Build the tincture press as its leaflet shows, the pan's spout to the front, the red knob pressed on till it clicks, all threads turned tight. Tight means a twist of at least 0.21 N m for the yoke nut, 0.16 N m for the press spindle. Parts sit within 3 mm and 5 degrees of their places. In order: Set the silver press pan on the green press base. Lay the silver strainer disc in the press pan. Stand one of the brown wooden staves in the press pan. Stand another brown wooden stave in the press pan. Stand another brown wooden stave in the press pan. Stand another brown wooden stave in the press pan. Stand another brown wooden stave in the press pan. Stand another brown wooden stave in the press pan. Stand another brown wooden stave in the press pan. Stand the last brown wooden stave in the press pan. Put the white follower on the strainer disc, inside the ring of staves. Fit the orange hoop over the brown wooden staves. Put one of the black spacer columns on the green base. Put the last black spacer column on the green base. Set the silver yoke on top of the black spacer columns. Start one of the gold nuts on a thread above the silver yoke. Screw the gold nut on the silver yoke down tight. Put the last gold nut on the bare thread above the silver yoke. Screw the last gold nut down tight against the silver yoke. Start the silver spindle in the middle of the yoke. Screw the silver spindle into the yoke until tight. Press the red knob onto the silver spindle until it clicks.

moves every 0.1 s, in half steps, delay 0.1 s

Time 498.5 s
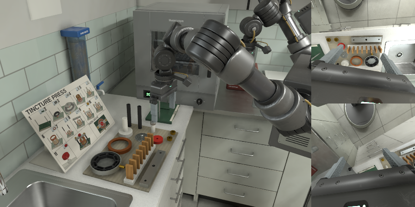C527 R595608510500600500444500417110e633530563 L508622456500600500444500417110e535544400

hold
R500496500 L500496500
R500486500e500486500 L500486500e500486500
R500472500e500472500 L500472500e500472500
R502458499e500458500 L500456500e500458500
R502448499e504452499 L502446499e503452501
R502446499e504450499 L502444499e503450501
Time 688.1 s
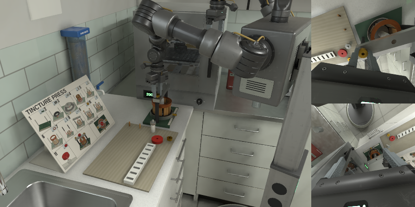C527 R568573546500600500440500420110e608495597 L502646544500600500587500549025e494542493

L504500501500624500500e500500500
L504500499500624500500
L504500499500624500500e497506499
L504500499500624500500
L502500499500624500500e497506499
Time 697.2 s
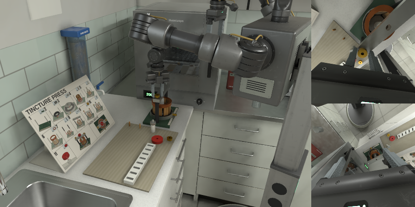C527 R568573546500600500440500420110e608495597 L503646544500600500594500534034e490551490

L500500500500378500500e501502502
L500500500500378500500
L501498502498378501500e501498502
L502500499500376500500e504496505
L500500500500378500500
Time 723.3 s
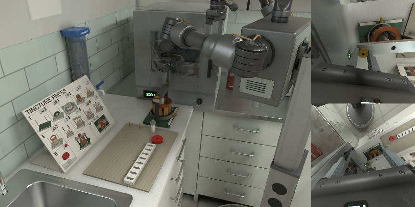C527 R568573545500600500440500420110e608495597 L515646587500600499435500424026e519561528

L501500502502620499500
L501500502502620499500
L501500502500618500500
L503500501500618500500
L501500502500618500500e507486502
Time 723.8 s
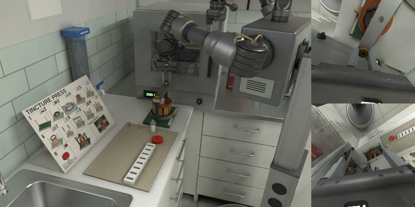C527 R568573545500600500440500420110e607494597 L515646587500600500401500515025e520554528

L501500502500618500500
L501500502500620500500e500502500
L501500502500620500500
L501500502500618500500e501504502
L501500502500618500500e497506499
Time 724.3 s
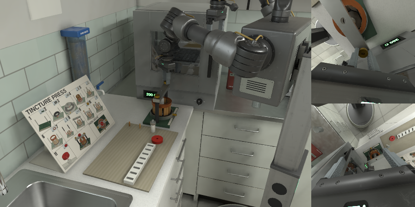C527 R568573545500600500440500420110e608495597 L516646587500600500460500592025e521552528

L501500502500618500500
L501500502500618500500e500502500
L501500502500620500500e500500500
L501500502500618500500e501504502
L501500502500612500500e500500500
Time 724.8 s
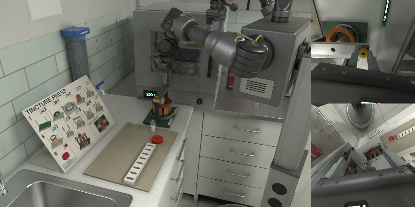C527 R568573545500600500440500420110e608495597 L516646587500600500556500583025e521553528

L501500502500574500500
L501500502500526500510
L501500504500462500509
L501500504500412500500
L501500502500386500500
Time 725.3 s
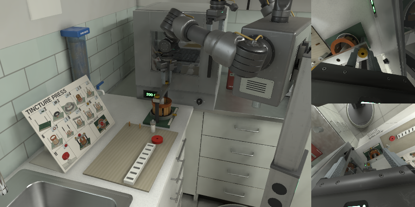C527 R568573546500600500440500420110e608495597 L516646587500600500576500565035e521553529

L499500498500380500500
L499500496500380500500e490520495
L499500498500380500500e495512498
L500500500500382500500e497504499
L500500500500380500500e500500500
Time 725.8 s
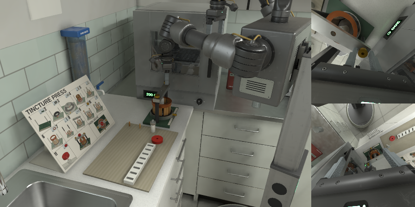C527 R568573546500600500440500420110e608495597 L516646587500600500484500599034e519559528

L500500500500382500500e500498500
L500500500500382500500e500500500
L500500500500382500500e500502500
L501500497499380498500e500500500
L502500499500382500500e500498500
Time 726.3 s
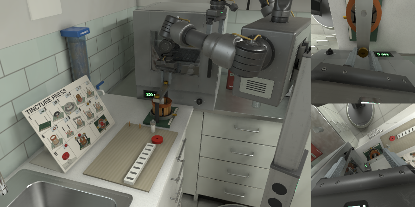C527 R568573546500600500440500420110e608495597 L516646587500600500405500530034e519559528

L500500500500380500500e500500500
L500500500500382500500e500502500
L500498500499382498500e500498500
L500500500500382500500
L500500500500388500500
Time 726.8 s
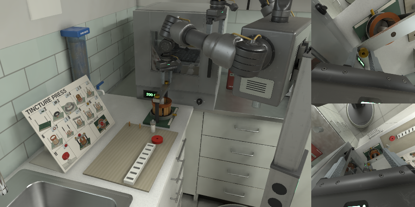C527 R568573546500600500440500420110e608495597 L516646587500600500418500443034e519559528

L502500499500426500500
L500498500500468500500
hold
L500500500500500500483
hold
